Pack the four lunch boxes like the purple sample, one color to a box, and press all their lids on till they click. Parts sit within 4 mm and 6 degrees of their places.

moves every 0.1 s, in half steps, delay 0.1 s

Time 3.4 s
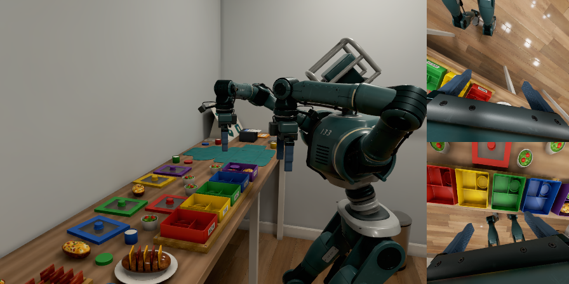C513 R508581570500600501501500600110e547538632 L548576492500600501500501400110e605528443

hold
R500494500 L500494500
R500482500e500482500 L500482500e500482500
R500466500e500464500 L500466500e500464500
R500452500e500454500 L500454500e500454500
R500446500e502454498 L500448500e500454502
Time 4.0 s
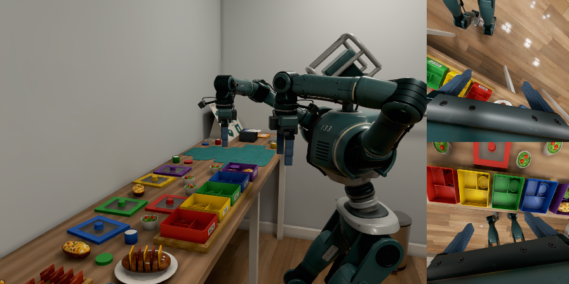C513 R508575570500600501501499600110e547534632 L548571492500600501500501400110e605525443

R500452500e502456498 L500452500e500456502
R500458500e500458500 L500458500e500458500
R500460500e500460500 L500460500e500458500
R500466500e498462502 L500466500e500462498
R500482500e498472502 L500480500e499472496
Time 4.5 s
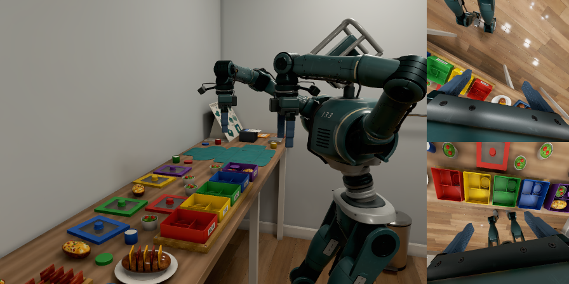C513 R508564570500600501501499600110e547522632 L548559492500600501500501400110e605513444

hold
hold
hold
hold
hold
hold
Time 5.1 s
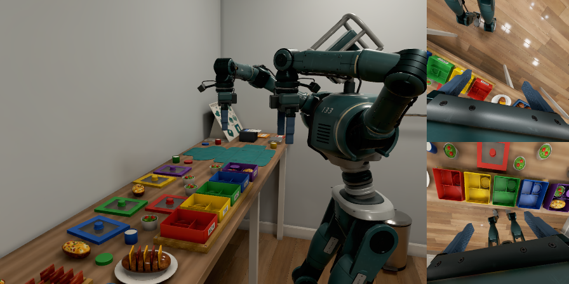C513 R508562570500600501501499600110e547519632 L548557492500600501500501400110e605509443

B500497499
B500494498
B500491497
B500489496
B500487494
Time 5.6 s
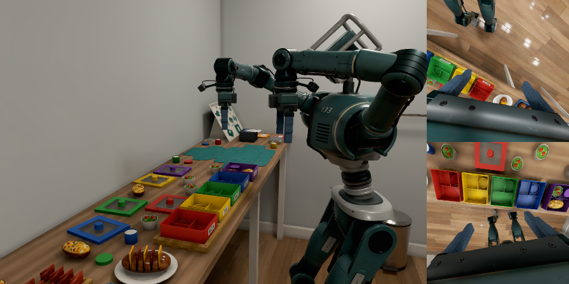C513 R508562573500600501502499600110e547519635 L548557496500600501499501400110e604509445

B500484493
B500481493
B500479492
B500477491
B500475490
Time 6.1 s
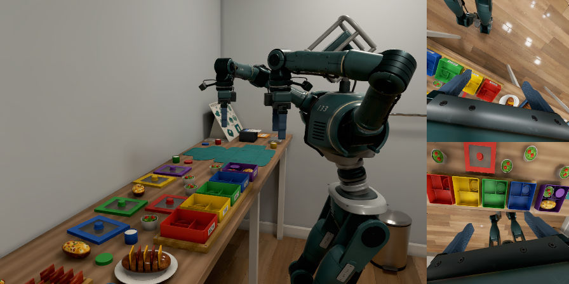C513 R508562585500600501504499600110e549519646 L546557506500600501497501400110e601509455

B500472490
B500470489
B500468488
B500467487
B500466487
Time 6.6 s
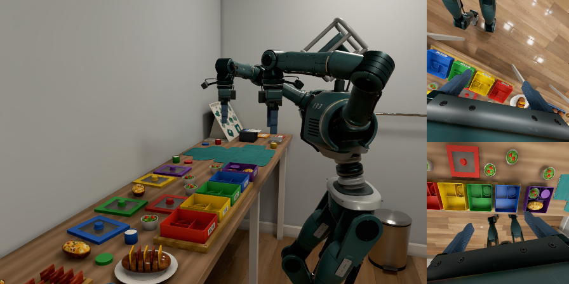C513 R509562605500600501508499600110e553519664 L544557525501600501493501400110e597509472

B500465486
B500463485
B500462485
B500462485
B500461485
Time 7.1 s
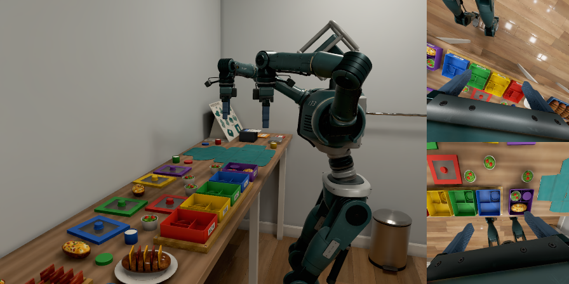C513 R512562633500600501514500599110e559519688 L543557552501600501487501401110e592509493

B499460485
B499460485
B500460485
B500460484
B500461484
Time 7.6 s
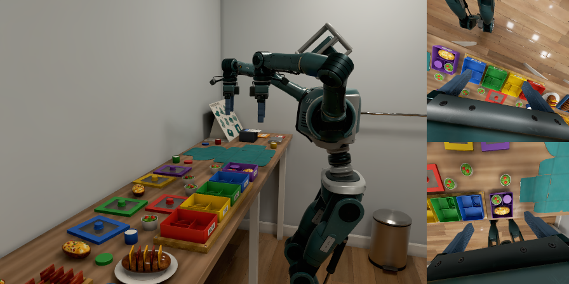C513 R517561661500600501520499598110e567519713 L543557578501600501481501402110e589509517

B500462485
B500462486
B500462486
B500463486
B500465486
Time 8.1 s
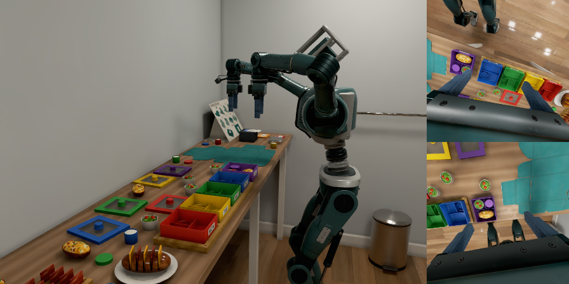C513 R523562688500600501525500597110e576519737 L544557604501600501476501403110e587509540

B500467487
B500469488
B500470488
B500471489
B500474490
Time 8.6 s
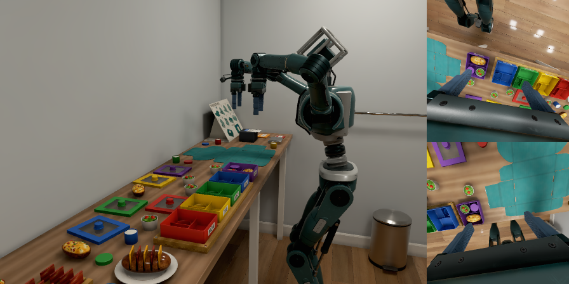C513 R530562711500600501530500595110e585519757 L547557625501600501471501404110e586509560

B500476491
B500478491
B500480492
B500483493
B500486495
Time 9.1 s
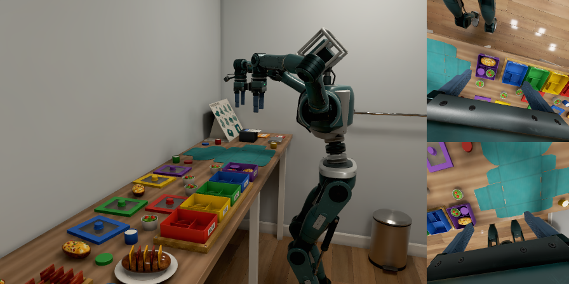C513 R535562725500600501533500594110e592519771 L549557639501600501468501405110e586509574

B500488496
B500490497
B500493497
B500496498
hold
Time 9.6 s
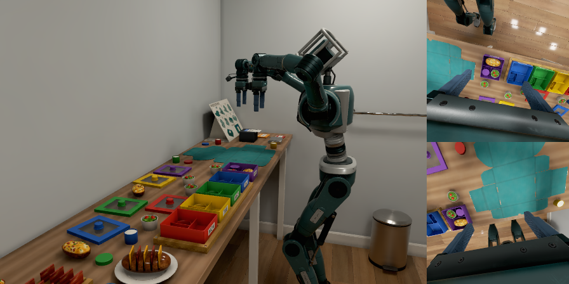C513 R537562732500600500534500594110e595519778 L550557646501600500467501406110e587509581

B502497500
B505493500
B509487500
B512482500
B514477500
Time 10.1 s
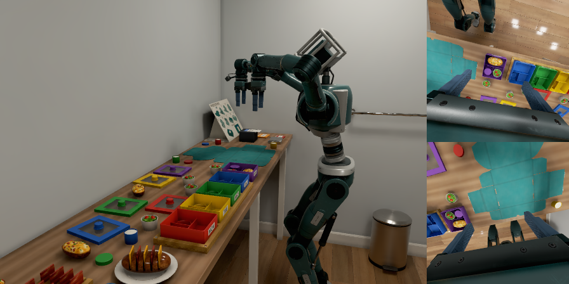C513 R536561737500600501534499594110e594519782 L549557651501600501467501406110e586509584

B517474500
B519471500
B521468500
B522465500
B524464500
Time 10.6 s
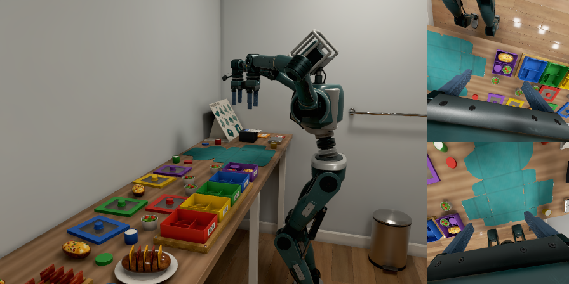C513 R532562755500600501534499594110e590518799 L545557669501600501467501406110e582509601

B524463500
B524463500
B524463500
B523464500
B522466500
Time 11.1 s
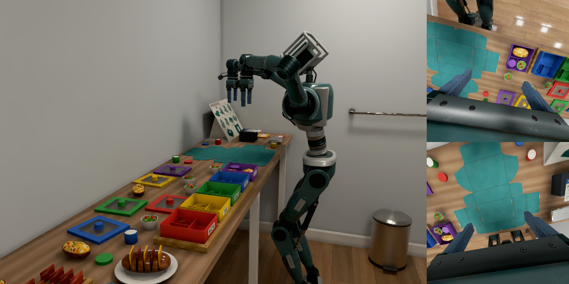C513 R527561779500600501534499594110e585519822 L539557692501600501467501406110e576509625

B521469500
B519472500
B516475500
B513479500
B511483500
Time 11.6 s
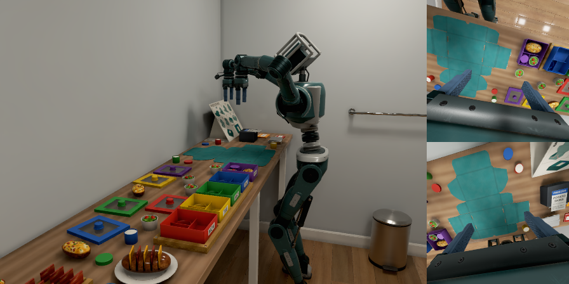C513 R522562797500600501534500594110e580519841 L535557711501600500467501406110e572509644

B508488500
B504493500
hold
hold
hold
